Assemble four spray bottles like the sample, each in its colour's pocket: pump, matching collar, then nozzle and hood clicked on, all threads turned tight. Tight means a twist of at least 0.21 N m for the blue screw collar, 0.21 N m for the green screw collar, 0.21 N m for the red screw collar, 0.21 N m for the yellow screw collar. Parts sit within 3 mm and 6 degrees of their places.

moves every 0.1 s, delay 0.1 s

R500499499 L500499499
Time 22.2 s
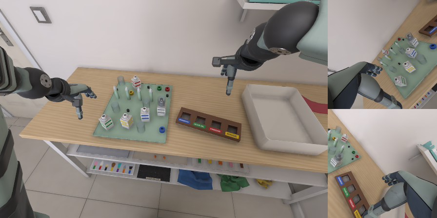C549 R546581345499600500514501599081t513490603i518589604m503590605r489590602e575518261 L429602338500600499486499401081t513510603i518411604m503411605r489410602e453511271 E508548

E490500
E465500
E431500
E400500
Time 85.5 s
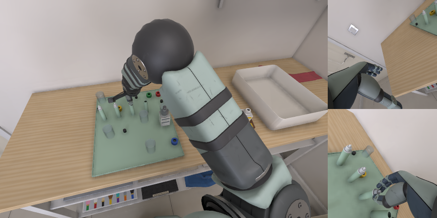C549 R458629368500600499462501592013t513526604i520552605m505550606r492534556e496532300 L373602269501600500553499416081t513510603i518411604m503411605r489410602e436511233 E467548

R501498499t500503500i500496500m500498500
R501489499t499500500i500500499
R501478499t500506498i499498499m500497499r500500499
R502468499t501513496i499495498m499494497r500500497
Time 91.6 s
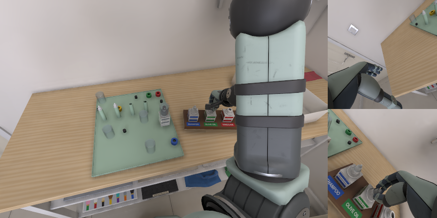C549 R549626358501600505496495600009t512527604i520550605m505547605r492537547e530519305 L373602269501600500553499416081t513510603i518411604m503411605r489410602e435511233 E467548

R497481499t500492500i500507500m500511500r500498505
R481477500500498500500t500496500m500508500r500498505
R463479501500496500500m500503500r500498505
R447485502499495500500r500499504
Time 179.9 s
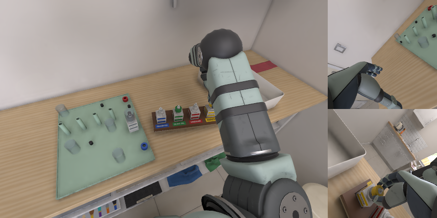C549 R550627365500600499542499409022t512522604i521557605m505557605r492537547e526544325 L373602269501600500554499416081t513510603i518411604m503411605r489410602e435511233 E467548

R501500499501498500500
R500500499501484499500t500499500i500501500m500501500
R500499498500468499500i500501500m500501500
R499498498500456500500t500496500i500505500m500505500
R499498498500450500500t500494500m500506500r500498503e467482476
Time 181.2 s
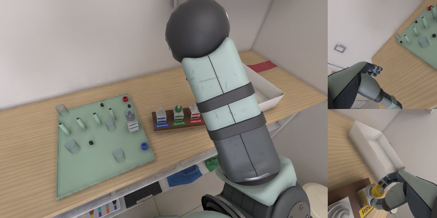C549 R550627364500600498580501560035t512515605i520563605m505563605r492534555e509526305 L373602269501600500553499416081t513510603i518411604m503411605r489410602e436511233 E467548

R502500501500448500500e545488507
R502500501500449500500e547494510
R501499501500448501500
R500499501499447501500e556505512
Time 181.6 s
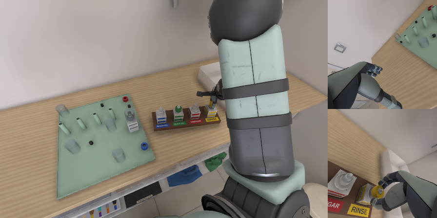C549 R550627364501600498516502599035t512515605i520563605m505563605r492534555e526521307 L373602269501600500553499416081t513510603i518411604m503411605r489410602e435511233 E467548

R500499500499447500500
R500499500500446500500
R499499499500446501500
R500499498500447501500
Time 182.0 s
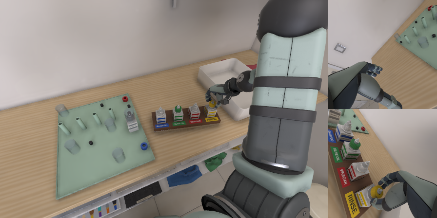C549 R550627365501600498442502581035t512515605i520563605m505563605r492534555e547525312 L373602269501600500553499416081t513510603i518411604m503411605r489410602e435511233 E467548

R500499498500447501500
R499499498500447501500
R499499498500447500500
R499500498500448500500e521537514
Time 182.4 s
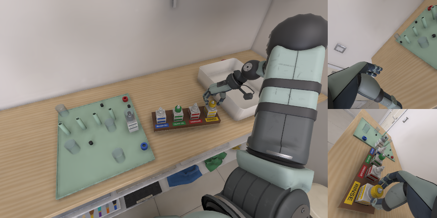C549 R550627365500600498401500515035t512515605i520563605m505563605r492534555e559537318 L373602269501600500553499416081t513510603i518411604m503411605r489410602e435511233 E467548

R500500498500453500500e521534509
R501498498500460500500
R501498498500475500500
hold
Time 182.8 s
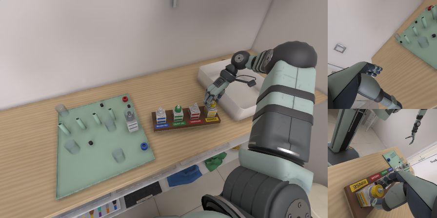C549 R550627365500600499415499448035t512515605i520563605m505563605r492534555e566551323 L373602269501600500553499416081t513510603i518411604m503411605r489410602e435511232 E467548

hold
hold
hold
R499499497t501502500i500499500m501499500
R498499497t501506500i500495500m501496500
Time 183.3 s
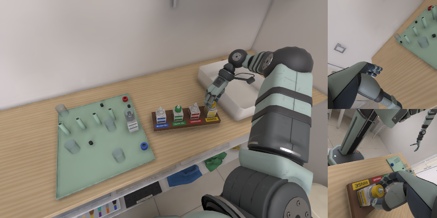C549 R550627365500600499419499441035t512515605i520563605m505563605r492534555e567553323 L373602269501600500554499416081t513510603i518411604m503411605r489410602e435511233 E467548

R498499497m500496500
Rt500505500i500495500m500495500
Rt500505500i500495500m500495500
R500499498500503500500t499500500i500495500m500495500
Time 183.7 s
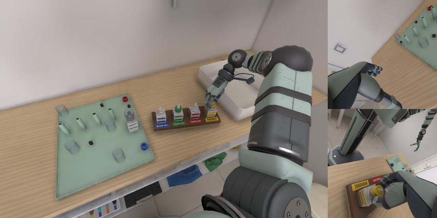C549 R550627364500600499419499441026t513520605i520559605m505559605r492534555e566552323 L373602269501600500553499416081t513510603i518411604m503411605r489410602e435511233 E467548

R500500498500516500500t500504499i500499500m500499500
R500500498500532499500t501513496i499496498m500497498r500500498
R500499499500544499500t503521494i499494498m500494497e490466487
R500498499500550499500t504521494i499492498m499492497r500500497
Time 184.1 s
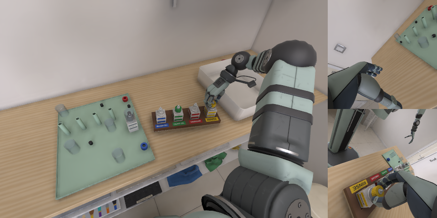C549 R550627364500600498407500462023t512521605i520557605m505557605r492534555e564547322 L373602269501600500553499416081t513510603i518411604m503411605r489410602e435511232 E467548

R500498499501552499500i499490498m499491497
R500499500501553499500r500500498
R500499500501553500500t503518494i498489497m500490496r500500498
R500499499501552500500r500500498
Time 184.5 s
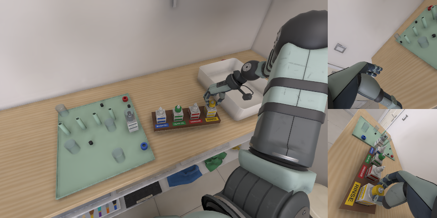C549 R550627365501600497407502537021t512524604i521557605m505557605r492534552e559532314 L373602269501600500554499416081t513510603i518411604m503411605r489410602e435511233 E467548

R500499498501552499500
R500499498501553499500m500491497r500500498
R499499499501553499500
R499500499501552499500
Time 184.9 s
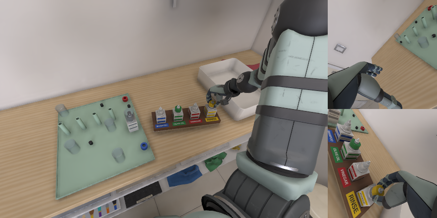C549 R550627364501600498461502592021t513523604i520557605m505557605r492534550e547522308 L373602269501600500554499416081t513510603i518411604m503411605r489410602e435511233 E467548

R499500498501552500500r500501498
R499499498501551500500
R500499498501552500500
R500499499501553500500
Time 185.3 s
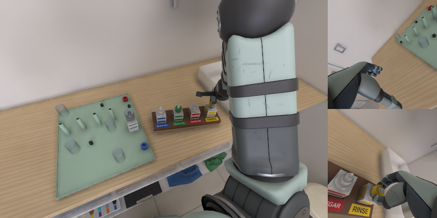C549 R550628364500600498535502594021t513523604i520557605m505557605r492535548e523521305 L373602269501600500554499416081t513510603i518411604m503411605r489410602e435511233 E467548

R500499499501554500500r499501500
R499499499501554500500
R499500499501554500500
R500500499500553500500
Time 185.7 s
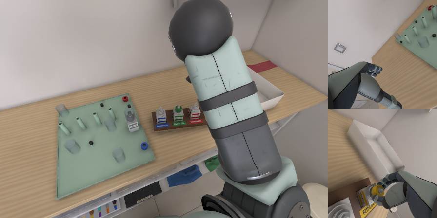C549 R550628364500600499591500542021t513523604i520557605m505557605r491536547e509527306 L373602269501600500554499416081t513510603i518411604m503411605r489410602e436511233 E467548

R501500499500553500500
R500500499500553500500
R501500499500553500500
R501500499500552501500
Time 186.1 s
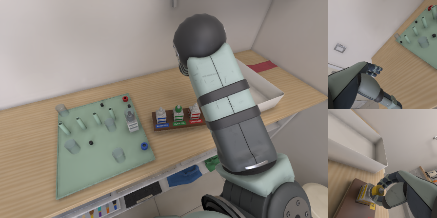C549 R550628364501600500593499465021t513523604i520557605m505557605r491536547e513535315 L373602269501600500553499416081t513510603i518411604m503411605r489410602e436511233 E467548

R501500499500548501500
R501499499500541501500
R500499498500525500500
R500499498500509500500
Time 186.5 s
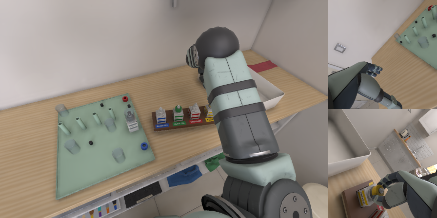C549 R550628364501600499548499412021t513523604i520557605m505557605r491536547e525544324 L373602269501600500553499416081t513510603i518411604m503411605r489410602e435511232 E467548

hold
hold
hold
Rt503515496i499492498m500493498
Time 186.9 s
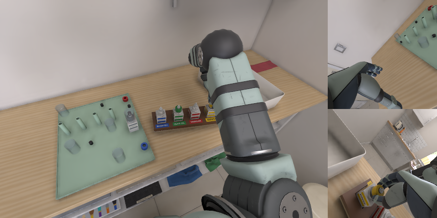C549 R551628364501600499540499409021t513523604i520557605m505557605r491536547e527545325 L373602269501600500554499416081t513510603i518411604m503411605r489410602e436511232 E467548

R501499498t501506499i499497499m500497499
R501499498t500499500i500501500m500501500
R501499499500497501500
R501499499500484500500i500501500m500501500
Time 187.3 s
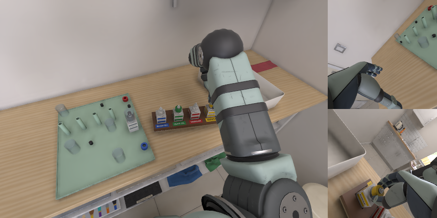C549 R551628364501600499541499409024t513521605i520558605m505558605r491536547e527544325 L373602269501600500553499416081t513510603i518411604m503411605r489410602e435511232 E467548

R500499498500468500500t500500499i500501500m500501500
R498499497500456500500t500498500i500503500m500503500
R498498497501450500500t500494500i500505500m500506500r500499502e468480478
R499498497501448500500i500504500r500499504
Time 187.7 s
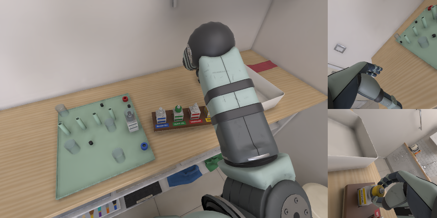C549 R550628364500600499581499441028t513520604i520560605m505560605r491536547e519540321 L373602269501600500554499416081t513510603i518411604m503411605r489410602e436511232 E467548

R500499498500448500500m500502500r500499504
R501499499500448500500t500499500r501499505
R502499500500447500500r501499504
R501499500501447500500r500499503
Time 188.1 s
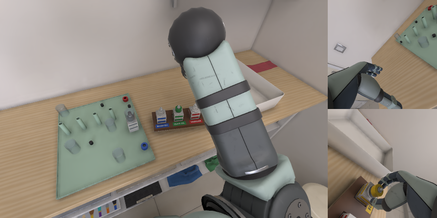C549 R550628363500600498599501515036t513515604i520563605m505563605r491534553e509531310 L373602269501600500554499416081t513510603i518411604m503411605r489410602e436511233 E467548

R501499500501447500500r500500502
R501499501500447500500
R502500501500447500500e534486502
R502500501500448500500e540491506
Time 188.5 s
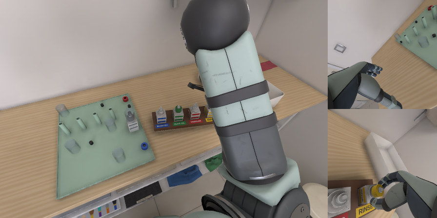C549 R550628364500600498559502581036t513515604i520563605m505563605r492534555e514524305 L373602269501600500553499416081t513510603i518411604m503411605r489410602e436511233 E467548

R501499501500449500500e539498510
R501499501499449501500
R500499501499447501500
R500499500500446501500
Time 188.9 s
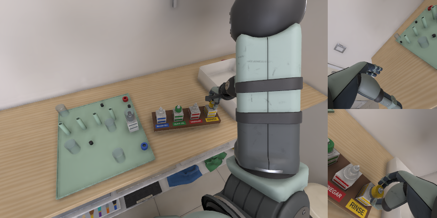C549 R551628364500600497488503599036t513515604i520563605m505563605r492534555e532521308 L373602269501600500553499416081t513510603i518411604m503411605r489410602e435511233 E467548

R500499499501446501500e541518514
R500499499500446500500
R499499499500447500500
R499499499500447501500
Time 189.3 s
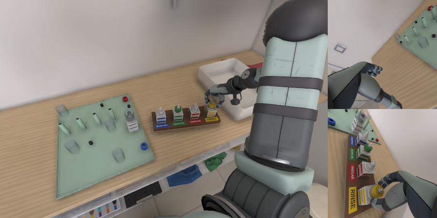C549 R550627365501600497420502561036t513515604i520563605m505563605r492534555e550528314 L373602269501600500553499416081t513510603i518411604m503411605r489410602e435511233 E467548

R499499498500447501500
R499500497500447501500
R499500497500448501500e523537513
R500499498500453500500
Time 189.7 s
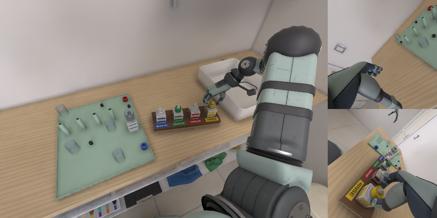C549 R550628364500600498401500486036t513515604i520563605m505563605r492534555e560541320 L373602269501600500553499416081t513510603i518411604m503411605r489410602e435511233 E467548

R501498499500460500500e515530507
R501499498500475500500
R500498498500491500500
hold
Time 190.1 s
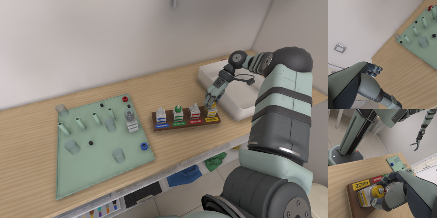C549 R550628364500600498419499441036t513515604i520563605m505563605r492534555e567553323 L373602269501600500553499416081t513510603i518411604m503411605r489410602e435511232 E467548

hold
R499499498t500501500i500498500m500499500
R498500498501500500500t500505500i500495500m500495500
Ri500495500
